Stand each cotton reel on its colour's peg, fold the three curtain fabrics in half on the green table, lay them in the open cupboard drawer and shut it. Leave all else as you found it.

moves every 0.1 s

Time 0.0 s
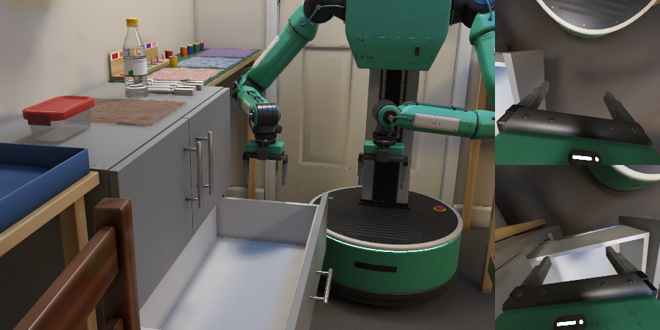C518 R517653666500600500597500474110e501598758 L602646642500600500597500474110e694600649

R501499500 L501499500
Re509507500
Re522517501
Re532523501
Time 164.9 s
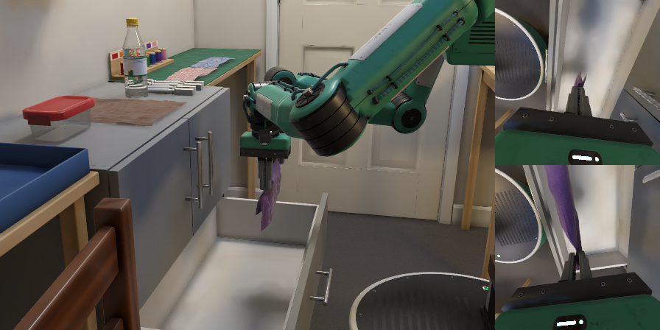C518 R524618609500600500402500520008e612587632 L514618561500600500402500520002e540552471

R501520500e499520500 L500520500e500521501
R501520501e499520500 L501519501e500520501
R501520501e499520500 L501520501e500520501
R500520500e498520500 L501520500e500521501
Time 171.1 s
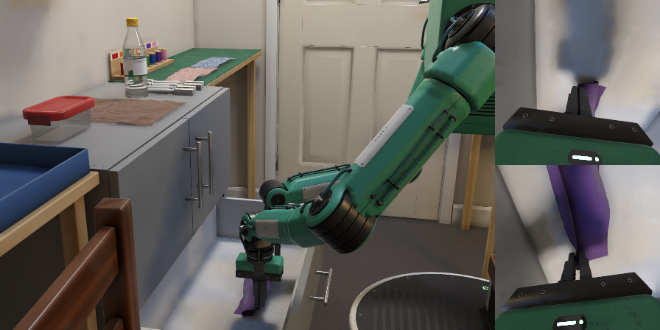C518 R522694606500600500402500520008e611623627 L512694558500600500402500520002e549601481

R504504499 L504504499
R502502500
R501500500 L501500499
hold
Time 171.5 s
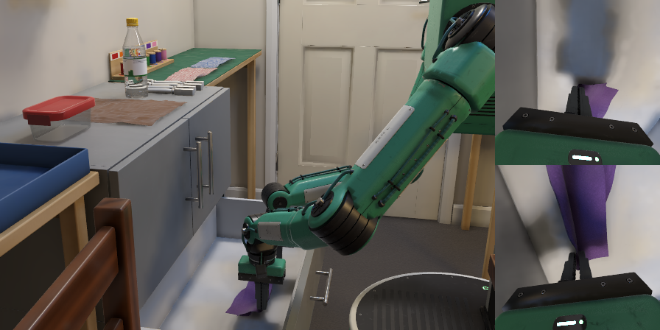C518 R522696606500600500402500520008e612624627 L513696557500600500402500520002e549601481

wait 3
L500499500
R500499500
hold
L500499500
hold
hold
L500500500
L500501500
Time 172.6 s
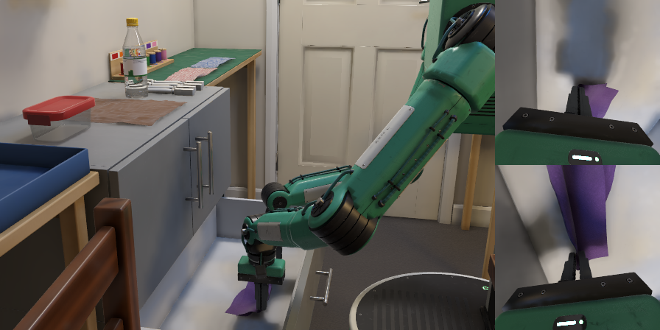C518 R522696606500600500402500520008e612624627 L512696557500600500402500520002e549601481

L501503500
L501503500
L500503500
L500503500
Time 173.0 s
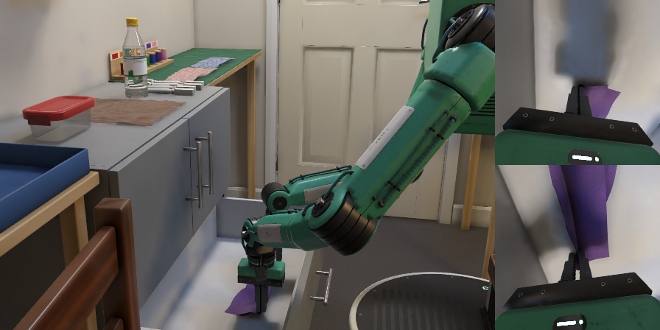C518 R522696606500600500402500520008e612624627 L512698557500600500402500520002e550602481

L501503500
hold
hold
L500500500
L500501500
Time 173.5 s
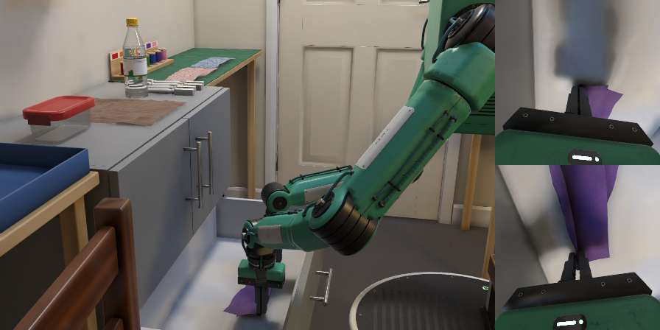C518 R522696606500600500402500520008e612624627 L512698557500600500402500520002e550602482

hold
L500500500500500500510
L499499501500500500506
hold
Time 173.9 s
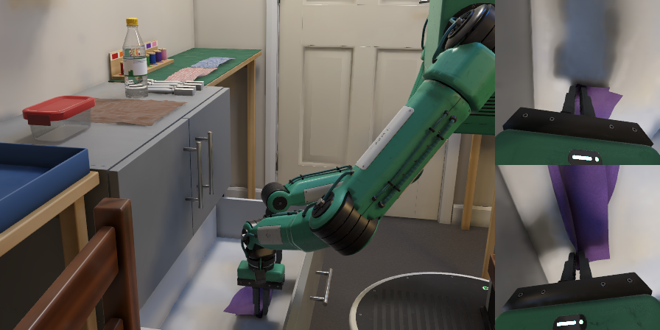C518 R522696606500600500402500520008e612624627 L512699557500600500402500520006e550602482

L498497501500500500505
L498497500500500500509
L498498501
L498499501500500500504
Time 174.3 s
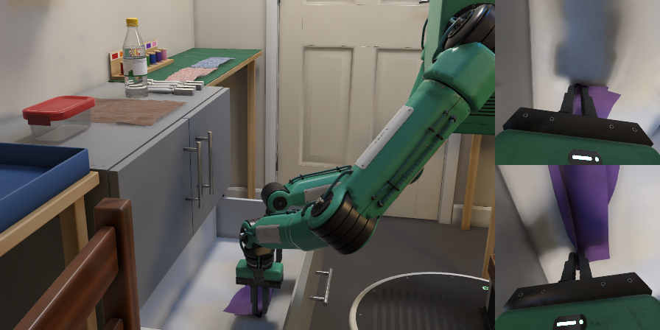C518 R522696606500600500402500520008e612624627 L511698557500600500402500520015e549602483

L498499501
L498499500500500501505
L497500500
L497500500500500500504
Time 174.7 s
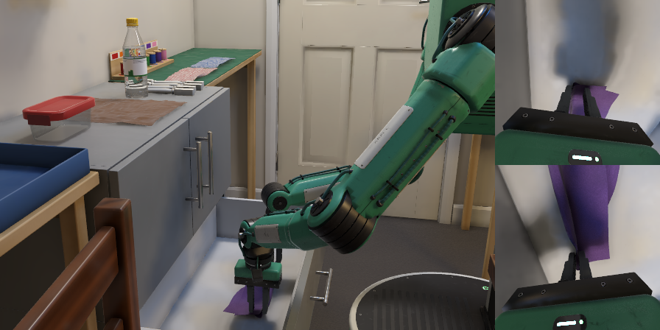C518 R522696606500600500402500520008e612624627 L510699558500600500402500520024e549602483

L498500501
L498500501500500500504
L498501501
L498500501500500500504
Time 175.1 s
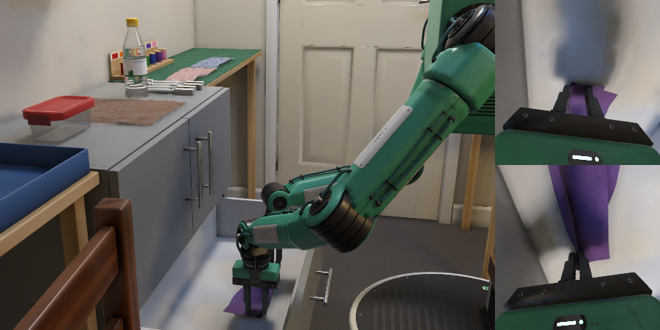C518 R522696606500600500402500520008e612624627 L509699558500600500402500520032e549602485

L498500500
L498500500
hold
L500500501
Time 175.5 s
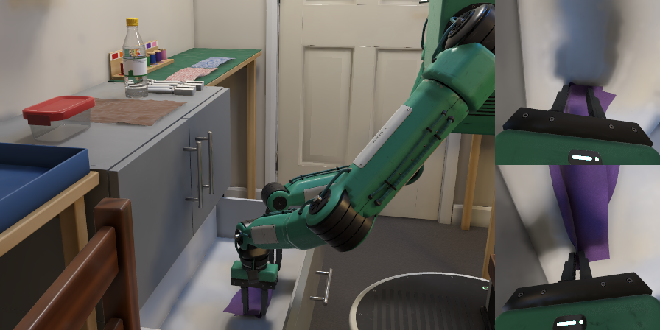C518 R522696606500600500402500520008e612624627 L508699558500600500402500520036e549602485

L501501500
hold
hold
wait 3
L500500500
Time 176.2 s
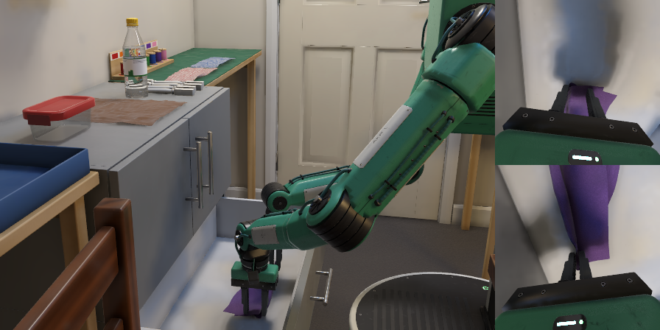C518 R522696606500600500402500520008e612624627 L508700558500600500402500520036e549602485

L500501500
hold
L501500500
L501500500
L500501500
